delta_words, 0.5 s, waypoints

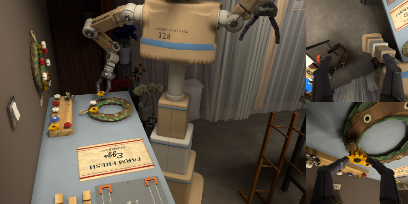R -319 766 1597, -29 87 -40, 81 0 -58, 40, tips 0 -28 145, 0 29 146. L 459 276 1135, 0 100 0, -97 0 25, 126, tips 0 75 146, 0 -74 147. Base. Camera 1719, 1 46 89, 100 -3 0

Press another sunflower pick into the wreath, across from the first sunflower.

R right 113 down 2 away 23 tipnear 1 close 15t500530487i500455478 L right 1 away 1 tipaway 0 B500500500
